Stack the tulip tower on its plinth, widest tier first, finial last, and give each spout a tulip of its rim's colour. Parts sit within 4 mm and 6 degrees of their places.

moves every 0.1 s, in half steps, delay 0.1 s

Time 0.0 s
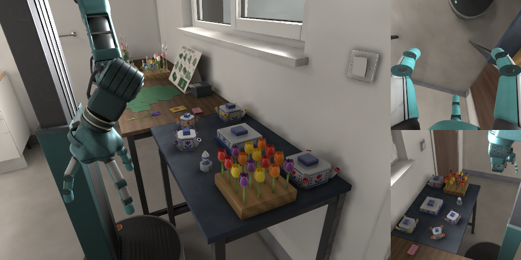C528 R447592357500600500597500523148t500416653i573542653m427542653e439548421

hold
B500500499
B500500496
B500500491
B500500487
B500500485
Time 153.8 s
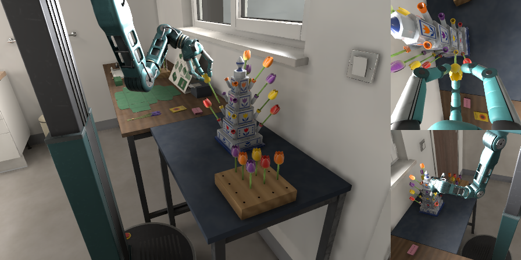C528 R504578519543588481415546527025t500480652i518510652m482511652e442567481

R502502500
R504510499498500500500
R509518497496502499500
R513526494
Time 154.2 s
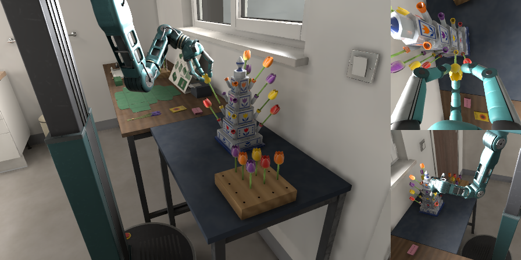C528 R504579519543588481416546527025t500480652i518510652m482511652e442567480

R515532492
R515532492
R515530492
R509526497499500496500
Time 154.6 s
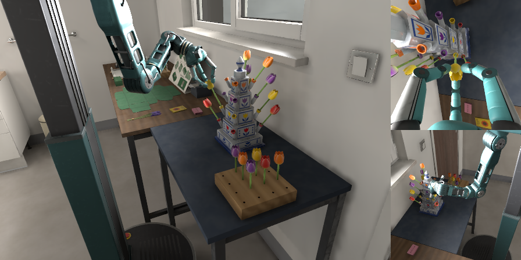C528 R508587517543588479416547527025t500480652i518510652m482511652e442568478

R500520500497500493500
R498510500
R500502500500498498500
R500500500
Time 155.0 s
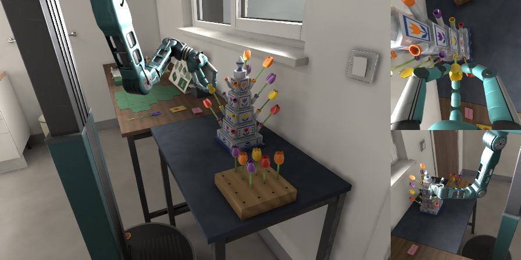C528 R508590517545586478417550526025t500480652i518510652m482511652e441568476

R500500500500500500500
R500500500
hold
Ri498497499
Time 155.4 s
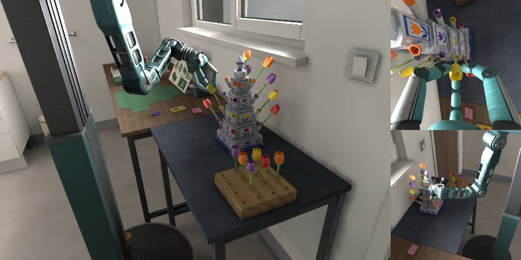C528 R508590517546586479417550526025t500480652i518510652m482511652e441568476

Rt500501500i499499500m501500500
Rt500499500i501500500m499500500
hold
Rt500498500i502501500m498501500
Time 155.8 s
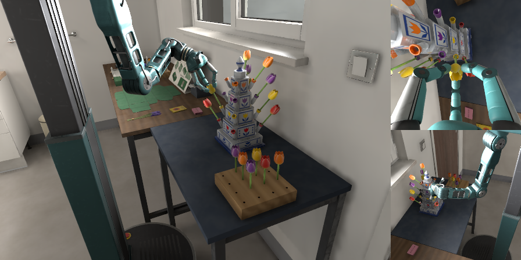C528 R508590517546586479417550526026t500480653i518511653m481511652e441568476

Rt500497500i502501500m498501500
Ri502501500m498501500
Rt500497500
Rt500499500m501500500
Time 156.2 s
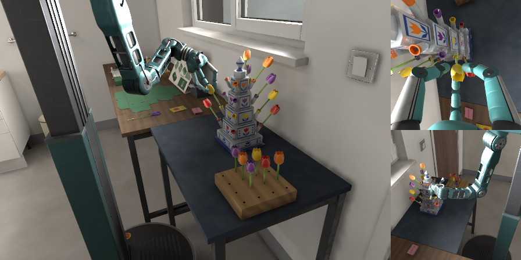C528 R508590517546586479417550526031t500476653i521512653m479512652e441568476

R496492501t500496500i503502500m497502500
R491480505
R483464505
R477450504500502500500
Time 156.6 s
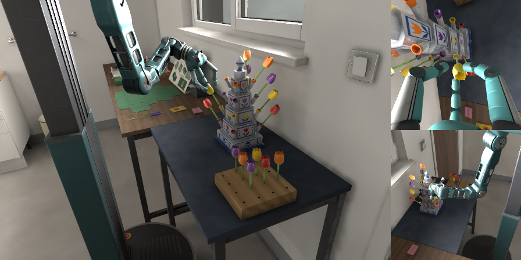C528 R507587518546586479417550526037t500473653i523513653m477513652e441568478

R484450485501504504500
R497462455503506509500
R515488425504508511500
R526512407506508513500
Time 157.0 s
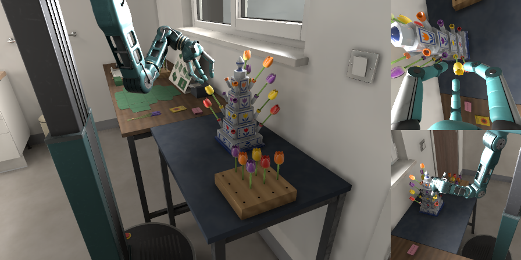C528 R504578514542588479416547528039t500472653i524514653m476514652e442568478

R531530402506508515500
R532540404504508515500
R532546406504506515500
R530546408506506515500
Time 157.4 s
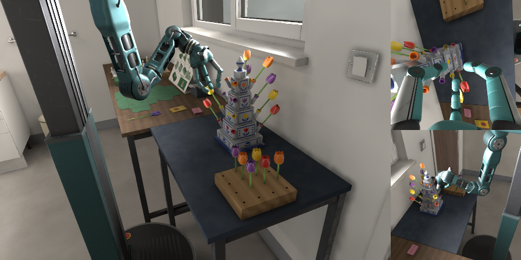C528 R511585490529594481413535536039t500472653i524514653m476514652e439570465

R530544406508508515500
R530542404508508515500
R531540402508506515500
R531540402508506513500
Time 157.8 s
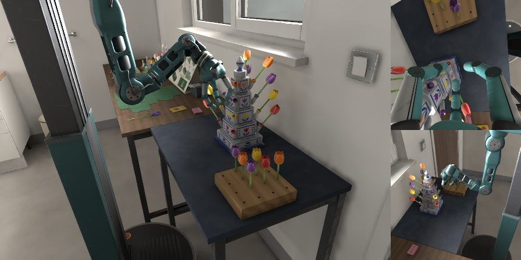C528 R517595470516598485412521542039t500472653i524514653m476514652e438570461

R529538401510506514500
R527536401512504512500
R526536403511504510500
R521536408511502510500
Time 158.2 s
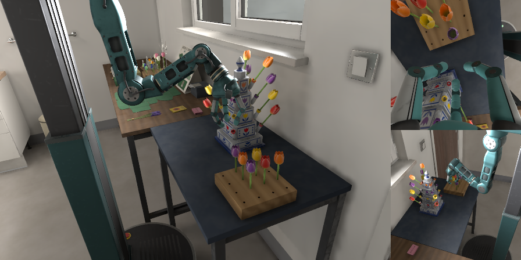C528 R522602451506600493412509547039t500472653i524514653m476514652e441570460

R516530428509502508500
R510520453505502505500
R504510476
R499504492500500500500
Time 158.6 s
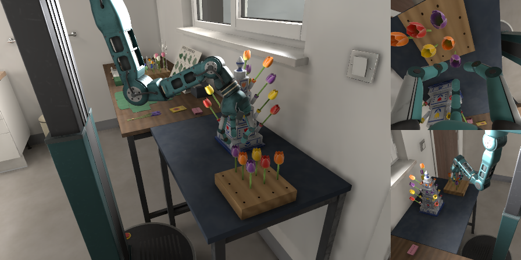C528 R525609435500600500412500548039t500472653i524514653m476514652e447569456

hold
hold
R502502500
R502512502
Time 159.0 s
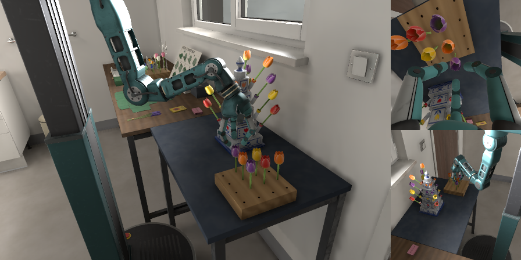C528 R525610434500600500412500548039t500472653i524514653m476514652e448569456

R501522504
R500530502
R500532500t500503500i497498500m502499500
R500528500t500506500i495497500m504498500
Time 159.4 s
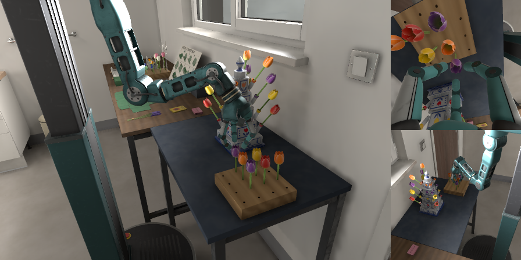C528 R525615434500600500412500548039t500472653i524514653m476514652e447569456

R500522500
R500512500t500506500i495497500m504498500
Rt500506500i495497500m504498500
Rt500506500i495497500m504498500
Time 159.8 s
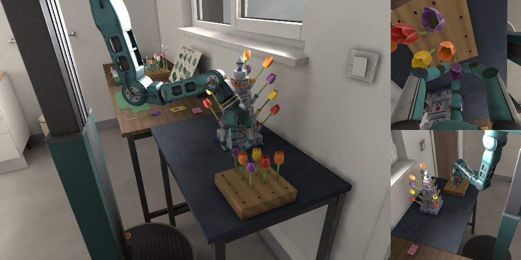C528 R526619434500600500412500548028t500478653i519511653m480512652e446569457

Rt500503500i497499500m504498500
R500498500t500503499i496498498m503498499
R500486500t500502498
R500468500
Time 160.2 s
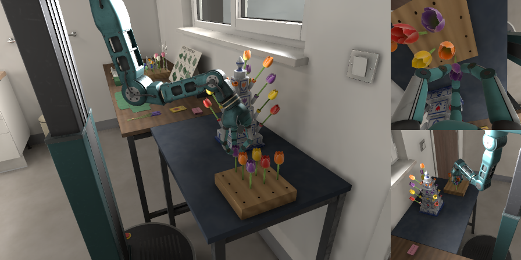C528 R525618434500600500412500548023t500481653i517510654m481511653e446569457

R502442502
R499424506
R494422525496496497500
R489430551493492495500
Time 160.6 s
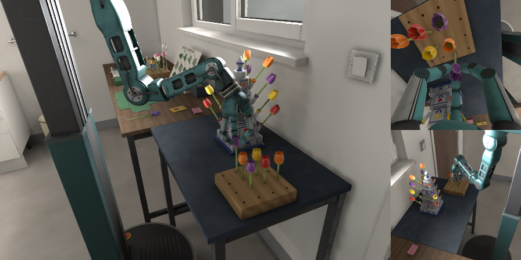C528 R525605436501600500412501548023t500481652i517510653m482511653e448569457

R483440576491492494500
R479446592489490492500
R478450598487490492500
R478452598487490492500
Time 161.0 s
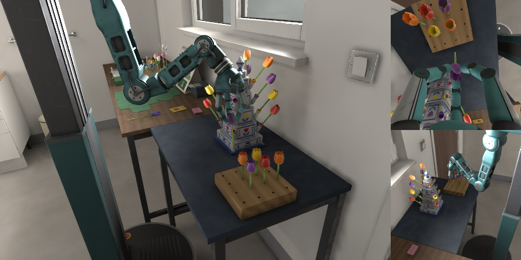C528 R522591453507599492409510541023t500481652i516509653m482511653e445569461

R478452596489488490500
R478452596490488488500
R476452597490488486500
R474452597490488486500
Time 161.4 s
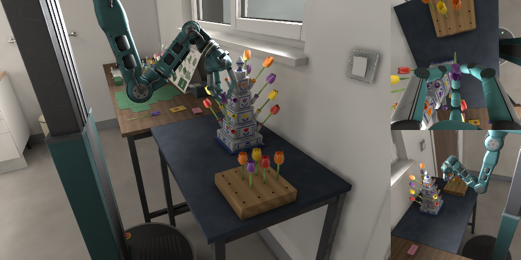C528 R517581474517597483408522532023t500481652i516509653m482511653e445569466

R474448595490488486500
R472448595490488486500
R472452595492486485500
R474456595496486485500
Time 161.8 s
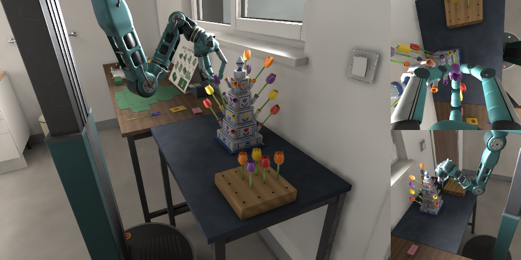C528 R511569495530593478409535521023t500481652i516509653m482510653e447567476

R477466591498488486500
R480478586500488488500
R487488567501490492500
R495498542503494496500
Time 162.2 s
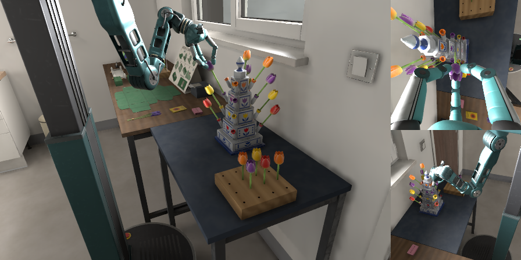C528 R507563512541589479411544513023t500481652i516509653m482510653e446565484

R499502518502496498500
hold
hold
hold
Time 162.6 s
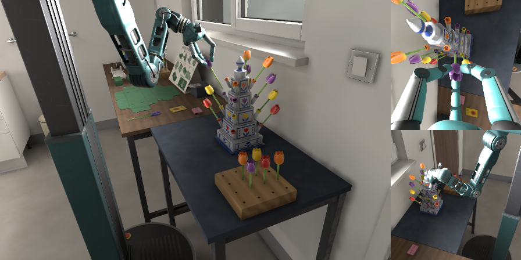C528 R506563518543588481412546510023t500481652i516509653m482510653e446565486

R500500500
R502504500
R508512499502500502500
R513522496
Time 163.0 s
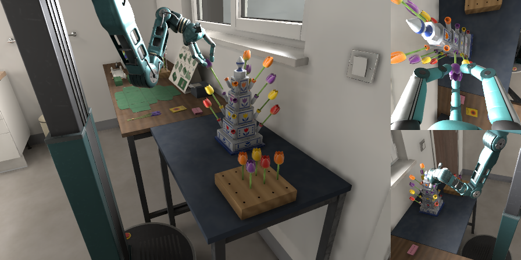C528 R507563518543588482412545511023t500481652i516509653m482510653e446565486

R515530492
R515532492
R515530492
R511528496
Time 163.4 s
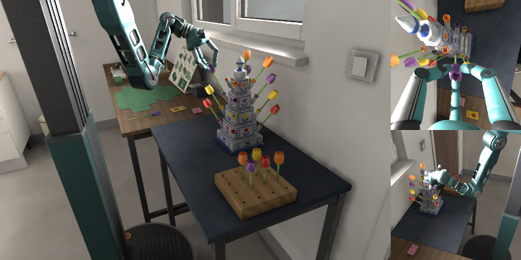C528 R510570516542589482411544511023t500481652i516509653m482510653e445566482

R504524499499500496500
R500516500497500493500
hold
hold
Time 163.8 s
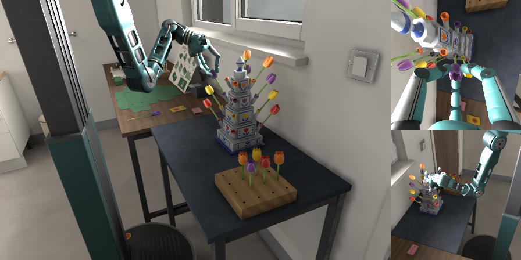C528 R511574516544588481412547510023t500481652i516509653m482510653e444567479

hold
hold
Rt500501500i499499499m502499499
Ri499500500m501500500
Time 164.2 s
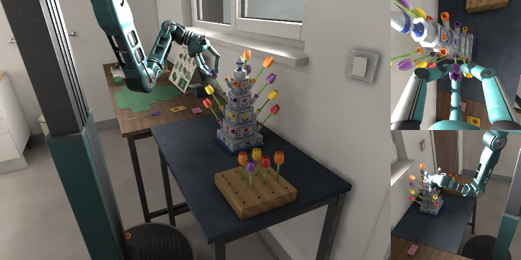C528 R511574516545587481412547510023t500481652i516509653m482510653e444567479

Rt500499500i501500500m499500500
Rt500499500i501501500m498501500
Rt500498500i502501500m498501500
Rt500497500i502501500m497502500
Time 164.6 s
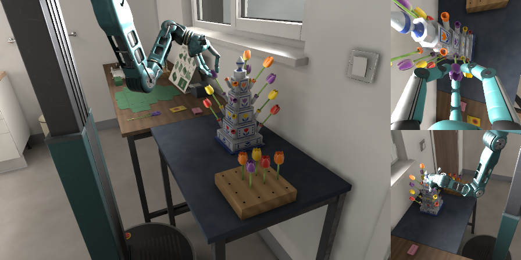C528 R511574516545587481412547510025t500480653i517510653m481511653e444567479

Ri503502500m498501500
Ri502501500m500500499
R498498500t500497500i503502500m499500500
R493486503t500495500i504502500m497502500
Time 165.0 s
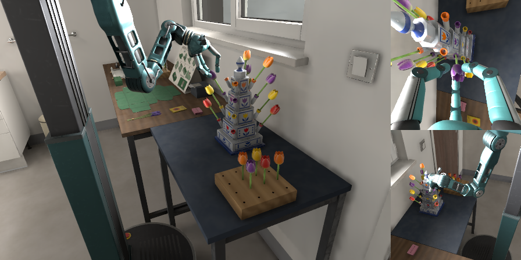C528 R511574516545587481412547510030t500477653i520512653m479512652e444567479

R487472504
R479456503
R477448494502502502500
R483460467503506505500
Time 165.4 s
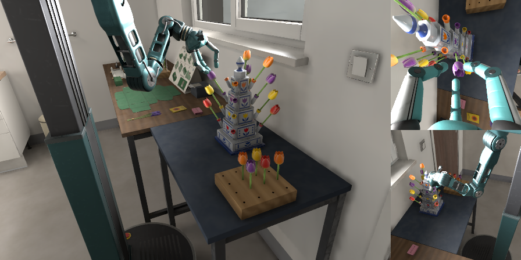C528 R508567516545587481412547511038t500472653i524514653m476514653e445566484

R496482437505510505500
R511510413507512507500
R522532402507512507500
R528548403507514507500
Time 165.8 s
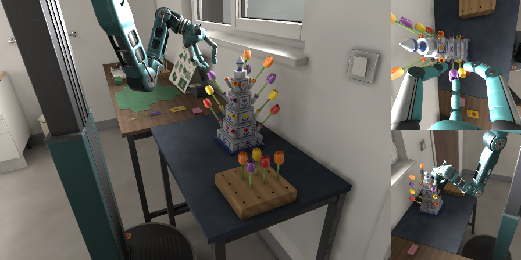C528 R508565502539590483411542519039t500472653i524514653m476514653e444568474

R528554407507514507500
R527556411505512507500
R527556411505512507500
R527556411505514507500
